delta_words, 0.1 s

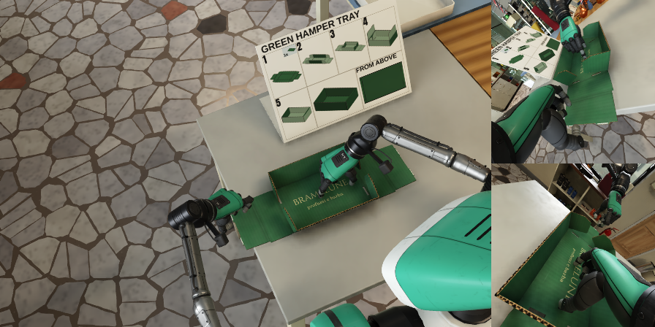R 87 1310 779, -1 100 1, -93 0 -36, 53, tips 15 1 125, 15 94 126, 6 44 72, -10 41 65, -21 39 59. L -180 1295 693, 8 99 9, -72 12 -69, 25, tips 16 -19 107, 16 -75 108, 6 -43 74, -10 -40 66, -22 -39 60. Base. Camera 1327, -10 83 55, 99 12 0

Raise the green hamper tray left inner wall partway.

R right 2 down 12 away 1 tipright 1 open 2t500498500m500500500r500500500l500500500 L left 1 down 1 away 1 cw 1t500500500i500500500m500500499r500500500l500500500
